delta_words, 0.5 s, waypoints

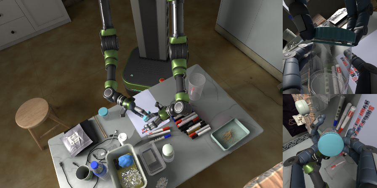R -96 1023 544, 75 57 -33, -39 79 47, 51, tips 0 -33 145, 12 36 146, -12 35 146. L -93 1068 512, -87 33 -35, -10 59 80, 68, tips 0 43 145, 12 -42 147, -12 -42 146. Camera 1176, -10 82 56, 99 12 0

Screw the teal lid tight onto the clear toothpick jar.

R left 3 down 2 tipnear 17 ccw 10 tipleft 12 close 15t500530489i500473493m500474493 L right 0 open 1t500500500i500500500m500499500
